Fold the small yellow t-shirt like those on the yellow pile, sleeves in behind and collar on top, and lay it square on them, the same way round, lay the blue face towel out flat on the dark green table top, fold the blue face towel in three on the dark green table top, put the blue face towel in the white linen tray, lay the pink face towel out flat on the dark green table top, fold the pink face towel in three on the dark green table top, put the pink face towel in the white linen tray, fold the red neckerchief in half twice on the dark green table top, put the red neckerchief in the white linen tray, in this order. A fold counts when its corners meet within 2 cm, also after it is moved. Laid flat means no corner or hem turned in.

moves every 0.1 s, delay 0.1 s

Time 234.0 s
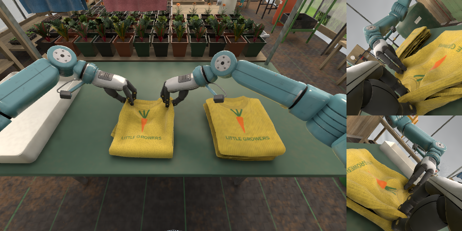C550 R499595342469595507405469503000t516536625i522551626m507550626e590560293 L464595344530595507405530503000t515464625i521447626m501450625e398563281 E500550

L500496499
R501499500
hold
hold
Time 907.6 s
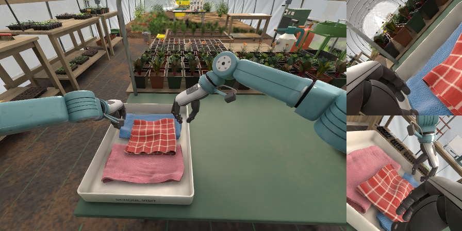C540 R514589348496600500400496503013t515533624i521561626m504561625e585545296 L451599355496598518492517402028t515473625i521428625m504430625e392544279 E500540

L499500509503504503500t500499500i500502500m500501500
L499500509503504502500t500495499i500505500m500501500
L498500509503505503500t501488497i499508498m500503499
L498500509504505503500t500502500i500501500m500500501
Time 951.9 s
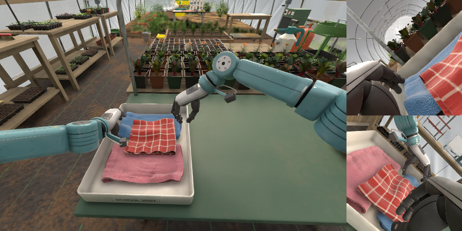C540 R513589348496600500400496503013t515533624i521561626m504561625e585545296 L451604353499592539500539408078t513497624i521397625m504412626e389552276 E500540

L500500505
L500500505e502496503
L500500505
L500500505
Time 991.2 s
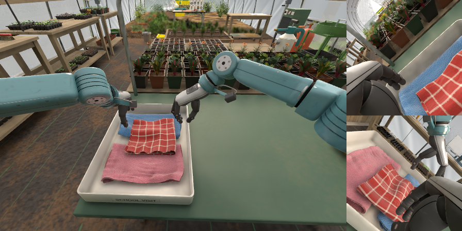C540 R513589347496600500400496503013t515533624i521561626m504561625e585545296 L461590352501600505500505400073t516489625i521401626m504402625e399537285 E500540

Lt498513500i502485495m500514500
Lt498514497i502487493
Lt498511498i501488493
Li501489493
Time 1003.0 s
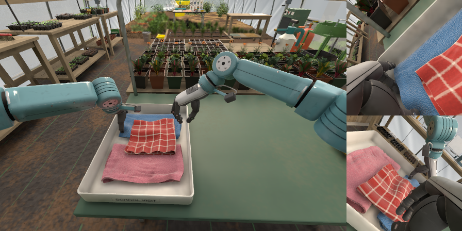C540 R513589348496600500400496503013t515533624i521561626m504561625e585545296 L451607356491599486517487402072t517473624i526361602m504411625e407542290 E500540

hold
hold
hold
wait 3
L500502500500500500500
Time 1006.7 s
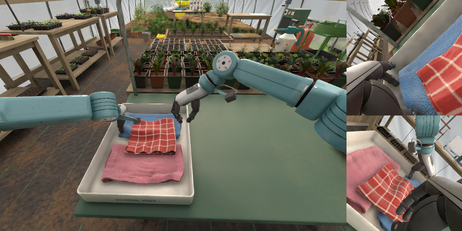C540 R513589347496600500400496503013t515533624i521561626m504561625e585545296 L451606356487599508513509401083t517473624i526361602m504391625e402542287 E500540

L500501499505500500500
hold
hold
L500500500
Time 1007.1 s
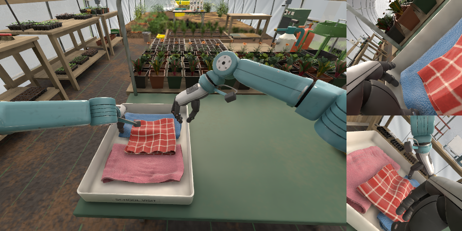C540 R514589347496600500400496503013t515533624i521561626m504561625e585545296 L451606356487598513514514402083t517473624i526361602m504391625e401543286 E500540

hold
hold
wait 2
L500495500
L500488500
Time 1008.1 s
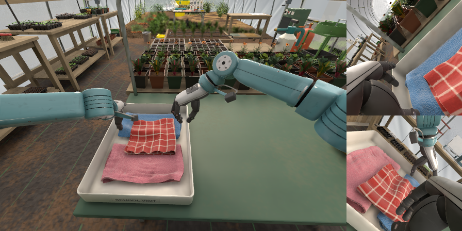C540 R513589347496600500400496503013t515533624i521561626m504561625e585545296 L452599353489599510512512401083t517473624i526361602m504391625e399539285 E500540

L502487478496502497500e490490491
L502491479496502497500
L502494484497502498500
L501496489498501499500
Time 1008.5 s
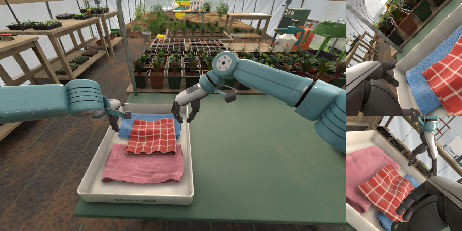C540 R513589347496600500400496503013t515533624i521561626m504561625e585545296 L453593344494600505510506401083t517474624i526361602m504391625e395536281 E500540

L500498494
L500499498499500500500
hold
hold
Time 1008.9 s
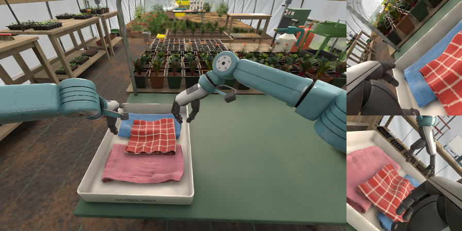C540 R513589347496600500400496503013t515533624i521561626m504561625e585545296 L453592341495600503509504400083t517474624i526361602m504391625e393535280 E500540

L500502506501500500500
L500504513502501500500
L500507520503501500500
L500509524505501501500
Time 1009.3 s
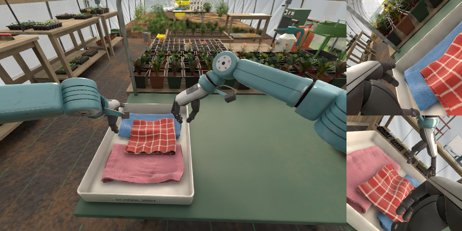C540 R513589347496600500400496503013t515533624i521561626m504561625e585545296 L453593344494600504508505400083t517474624i526361602m504391625e394536280 E500540

L500510525506501501500
L500512524507502500500e507507506
L500515520507502500500
L500516515507502500500
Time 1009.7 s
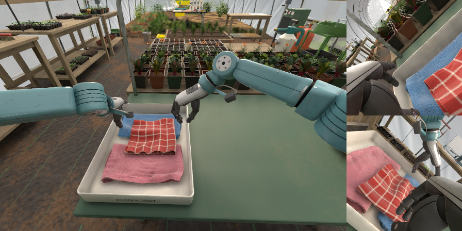C540 R513589347496600500400496503013t515533624i521561626m504561625e585545296 L453597354494599512506513401083t517474624i526361602m504391625e397539283 E500540

L500515509
L500512504502500500500
L500507501
hold
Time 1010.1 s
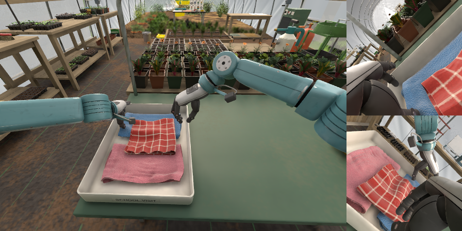C540 R513589347496600500400496503013t515533624i521561626m504561625e585545296 L453603359494598519505519402083t517474624i526361602m504391625e399543284 E500540

hold
L500501500
L500502500
L500503500
L500503499
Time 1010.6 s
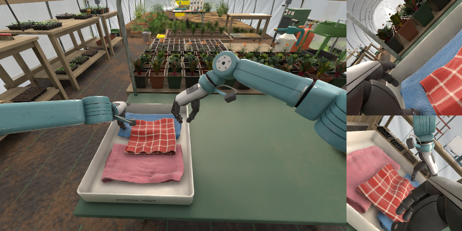C540 R514589347496600500400496503013t515533624i521561626m504561625e585545296 L453604359494598519505519402083t517474624i526361602m504391625e399544284 E500540

L500503499
L500503500
L500503500
hold
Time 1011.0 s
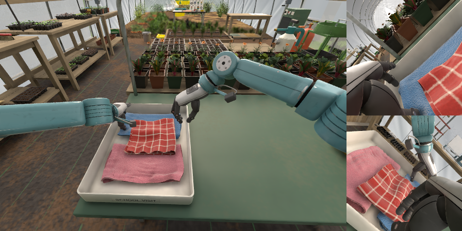C540 R513589347496600500400496503013t515533624i521561626m504561625e585545296 L453605359494598519505519402082t517473624i526361602m504391625e399544284 E500540

hold
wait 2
L500501499
L500501497
L499501496
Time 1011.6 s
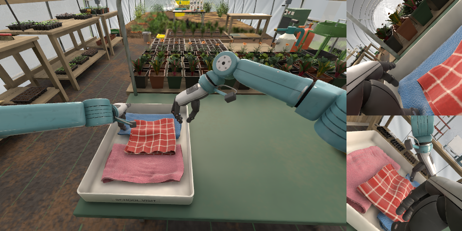C540 R513589347496600500400496503013t515533624i521561626m504561625e585545296 L453605358494598519505519402081t518472624i526361602m504391625e399544284 E500540

L499501497
L500501497
L500501497
L500501497
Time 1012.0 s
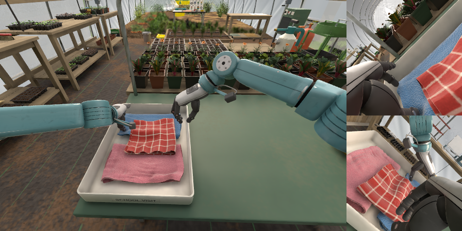C540 R513589347496600500400496503013t515533624i521561626m504561625e585545296 L453605357494598519505519402081t518472624i526361602m504391625e398544284 E500540

L500501497
L499501497
L499501497
hold
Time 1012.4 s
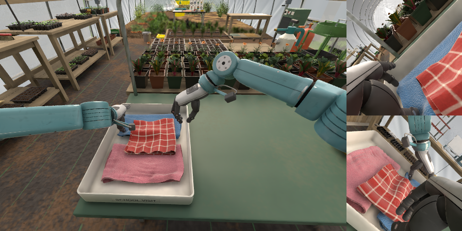C540 R513589347496600500400496503013t515533624i521561626m504561625e585545296 L453605356494598519505519402081t518471624i526361602m504391625e397545283 E500540

hold
Lt500503501
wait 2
L500499500
L500498500
L500496500
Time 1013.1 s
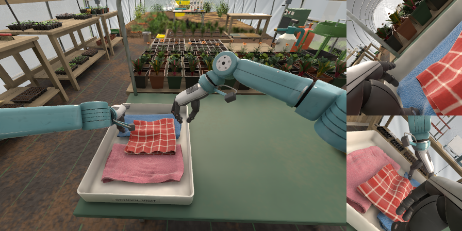C540 R513589347496600500400496503013t515533624i521561626m504561625e585545296 L453605355494598519505519402081t518472624i526361602m504391625e397545283 E500540

L500494500
L500493500
L501493500
L501494500
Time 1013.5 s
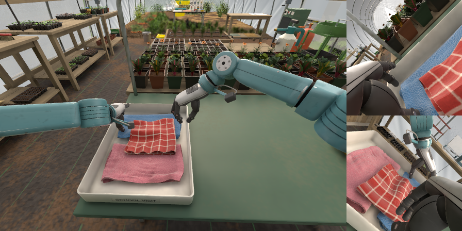C540 R513589347496600500400496503013t515533624i521561626m504561625e585545296 L453603355494598519505519402083t518474625i526361602m504391625e397544283 E500540

L500496500
hold
hold
hold
L500499502499501499500t498519499i496530520m500508500e500496500
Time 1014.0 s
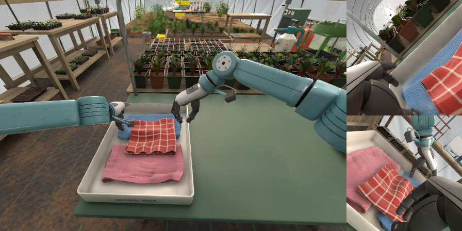C540 R513589347496600500400496503013t515533624i521561626m504561625e585545296 L453601355494598519505519402083t518474625i526361602m504391625e396543283 E500540

L499499503499503499500i495537523m500514500e497495498
L499498505499505498500i496533518
L498498505498506497500t499506500i499519506m500511500
L498497506498507497500i500510501m500511500
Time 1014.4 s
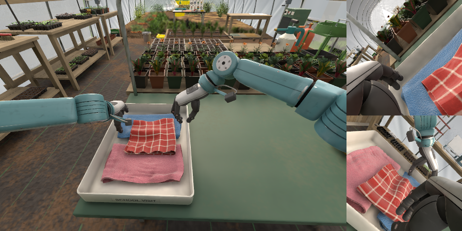C540 R513589347496600500400496503013t515533624i521561626m504561625e585545296 L453601356496598518501518402078t516491624i521394624m504403625e396541282 E500540

L497497506498507496500i500509500m500505500
L498497506498507496500i500511500m500505500
L498497506499507497500t500496500i500501500m500499500
L498497506499507497500t500491500i500501501m500501500
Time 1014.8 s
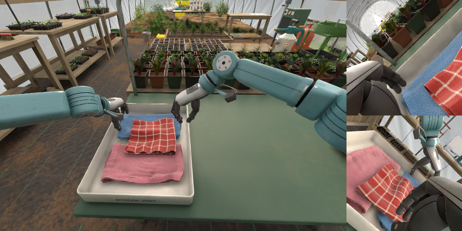C540 R513589347496600500400496503013t515533624i521561626m504561625e585545296 L452600359503599515492515401068t515493624i521408625m505411625e394541280 E500540

L498497505499506497500t500501500i500504500m500501500
L499498504499504498500t500498500m500502500
L500498503499503498500t500505500
L500499502i500501500
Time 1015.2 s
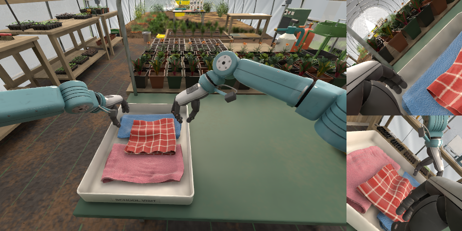C540 R514589347496600500400496503013t515533624i521561626m504561625e585545296 L452598361508599513484514402062t515490625i521413625m505413625e393540280 E500540

hold
hold
hold
Lt510511500m500507500
Lt512514500m499509502
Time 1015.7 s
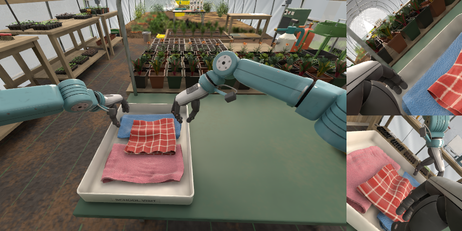C540 R513589347496600500400496503013t515533624i521561626m504561625e585545296 L452598361509599512483514402064t515493625i521414625m505414625e393540280 E500540

Lt512517498m499508502
Lt511516496m499509502
Lt511516494m500511500
Lt512511494m500512499
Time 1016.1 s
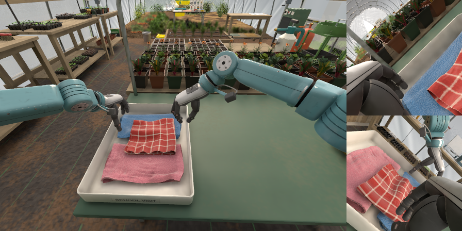C540 R513589347496600500400496503013t515533624i521561626m504561625e585545296 L452598361509599512483513402079t531513622i521414625m503425627e393540280 E500540

Lt514506495m501512498
Lt513502496
Lt510501497
Lt512500496
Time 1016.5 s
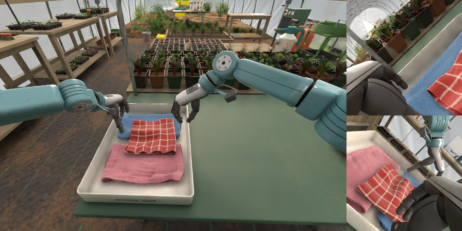C540 R513589347496600500400496503013t515533624i521561626m504561625e585545296 L452598361509599512483513402081t547521616i521414625m504438625e393540280 E500540

Lt512500496
Lt513499495
Lt510499496
Lt512502492
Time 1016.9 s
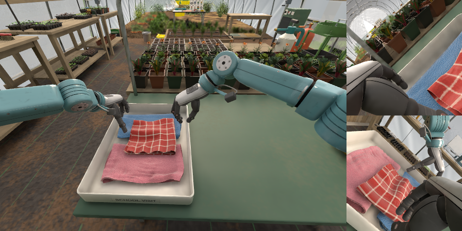C540 R513589347496600500400496503013t515533624i521561626m504561625e585545296 L452598361509599512483513402080t562521611i521414625m504439625e393540280 E500540

Lt512502492
Lt511501492
Lt509499494
Lt510499493
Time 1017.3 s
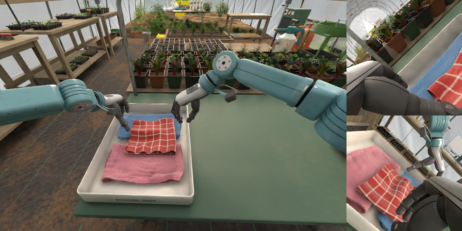C540 R513589347496600500400496503013t515533624i521561626m504561625e585545296 L452598361509599512483513402080t576521602i521414625m504439625e393540280 E500540

Lt508499494
Lt509499493
Lt509499491
Lt509498492
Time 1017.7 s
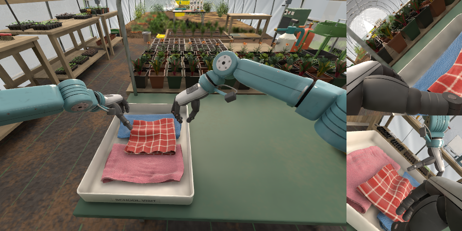C540 R513589347496600500400496503013t515533624i521561626m504561625e585545296 L452598361509599512483513402076t587518595i521414625m504439625e393540280 E500540

Lt508499491
Lt507499493
Lt507498491
Lt506499492
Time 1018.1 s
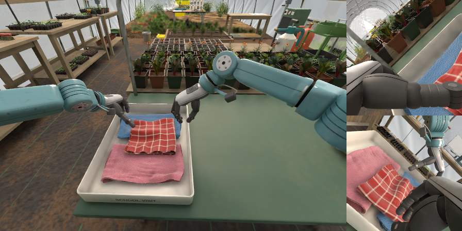C540 R513589347496600500400496503013t515533624i521561626m504561625e585545296 L452598361509599512483513402072t598513586i521414625m504439625e393540280 E500540

L498502500500501500500t506500491
L496504500500502499500t505499494
L494506500500503498500t504498495
L494508500500504497500
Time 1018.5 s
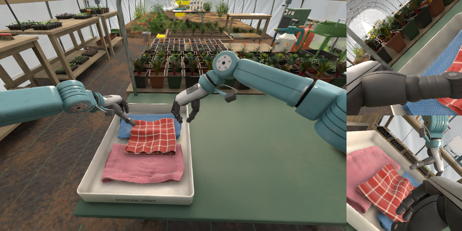C540 R513589347496600500400496503013t515533624i521561626m504561625e585545296 L451599361511599512481514403069t605510577i521414625m504439625e392541279 E500540

L494508500500504497500
L495508500500504497500
L497508500
L498509500
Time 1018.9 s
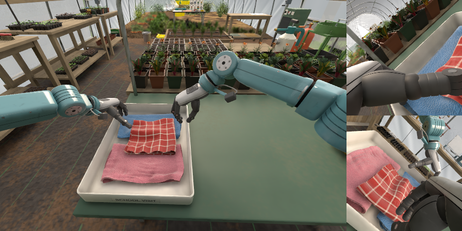C540 R513589347496600500400496503013t515533624i521561626m504561625e585545296 L449603361515598511476514404070t607511574i521414625m504439625e390543277 E500540

L499507500
L500505500
hold
hold
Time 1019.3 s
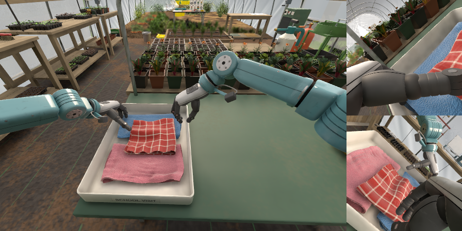C540 R513589347496600500400496503013t515533624i521561626m504561625e585545296 L448605361515598511476514404070t607511574i521414625m504439625e390544277 E500540

L500500500
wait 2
L500501500
hold
L500502500499500500500
L500503500e502497502
L500503500
